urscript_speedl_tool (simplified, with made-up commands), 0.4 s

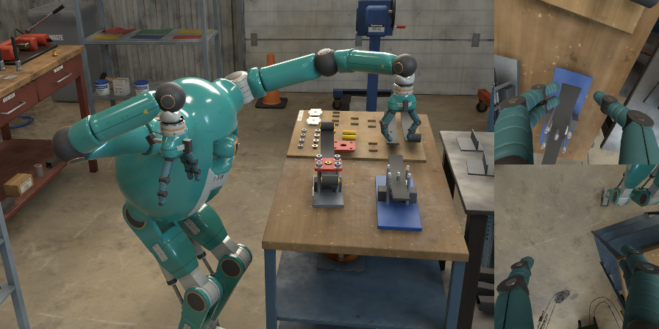R -195 655 1326, 0 100 0, 44 0 90, 126, tips 0 -75 146, 12 74 147, -12 74 147. L 469 724 1790, 0 100 3, 100 0 7, 51, tips 0 34 145, 12 -34 146, -12 -33 146. Base. Camera 886, -1 41 91, 100 4 0

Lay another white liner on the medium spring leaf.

right: speedl(in_tool([0.000, 0.000, 0.000, 0.00, 0.00, 0.00]), a=5)
right: rq_move(0)
right: set_thumb([0.000, 0.000, 0.000])
right: set_index([0.000, 0.000, 0.000])
right: set_middle([0.000, 0.000, 0.000])
left: speedl(in_tool([0.001, 0.001, 0.000, 0.00, 0.00, 0.00]), a=5)
left: rq_move(152)
left: set_thumb([0.000, 0.000, 0.000])
left: set_index([0.000, 0.000, 0.000])
left: set_middle([0.000, 0.000, 0.000])
set_base([0.000, 0.001, 0.359])
